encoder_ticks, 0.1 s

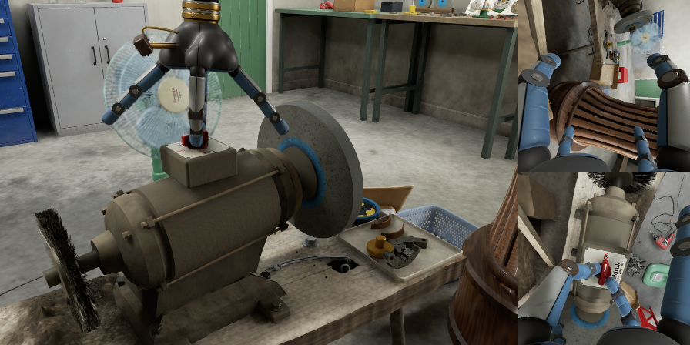R joints -106 -56 111 60 49 -83 131, 627 -781 329, 9 -5 -99, -88 -48 -5, 21, tips 0 -21 179, 146 0 157, -3 20 179, -146 0 158. L joints 51 12 -44 82 67 -116 108, 497 140 286, -33 -82 -47, 34 -57 75, 195, tips 0 110 179, 110 0 179, 0 -110 179, -110 0 179. Torso joints 333. Base. Camera 1226 -394 551, -84 -38 -39, -41 91 0
838,1413,3312,2727,2609,1108,3544,21,0,-21,179,146,0,157,-3,20,179,-146,0,158,2627,2180,1546,2984,2808,733,3273,195,0,110,179,110,0,179,0,-110,179,-110,0,179,333,0,0,2048

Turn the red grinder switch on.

842,1413,3319,2739,2607,1099,3707,21,0,-20,179,147,0,158,-1,20,179,-146,0,157,2627,2180,1546,2984,2808,733,3273,195,0,110,179,110,0,179,0,-110,179,-110,0,179,332,0,0,2048
